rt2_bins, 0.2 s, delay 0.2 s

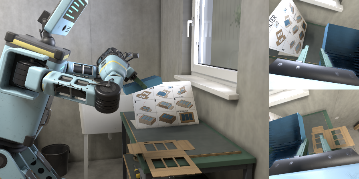R 546 -94 1091, 72 0 -69, 0 -100 0, 38. L 545 92 1088, 73 0 -68, 0 -100 0, 38. Base. Camera 311 -1313 1294, 15 97 -17, 99 -16 -1

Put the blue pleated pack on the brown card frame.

0 128 128 114 128 128 128 162 128 128 114 128 128 128 162 128 128 128
